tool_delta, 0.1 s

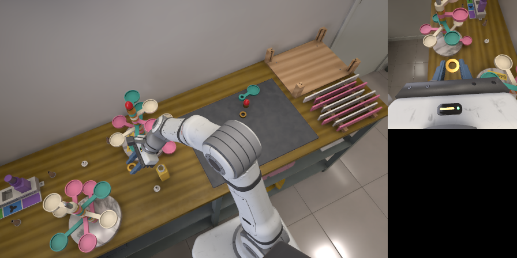R -273 924 361, -64 71 -30, -43 -1 90, 33. Base. Camera 1193, -4 87 48, 100 5 0

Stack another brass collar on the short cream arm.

R556494518506500494494
